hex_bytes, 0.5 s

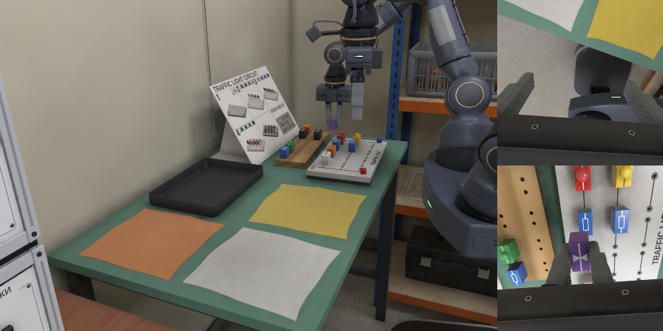R 263 420 1430, 0 100 1, 92 1 -40, 21. L 206 228 878, 0 100 0, 20 0 98, 110. Base. Camera 550, -2 37 93, 100 4 0

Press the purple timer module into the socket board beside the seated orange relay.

580ADF8FD7FC7F181BFFF7FD7FC800800800800000800800800
